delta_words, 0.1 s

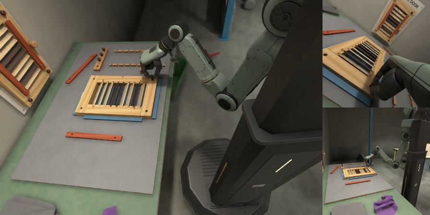R -112 673 682, -6 100 -1, -99 -6 11, 4, tips 20 40 149, 22 73 150, 8 54 79, -13 50 70. Base. Camera 746, -8 81 58, 100 10 0

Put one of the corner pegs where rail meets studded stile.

R right 0 close 3t500501500i500499500m500500500r500500500
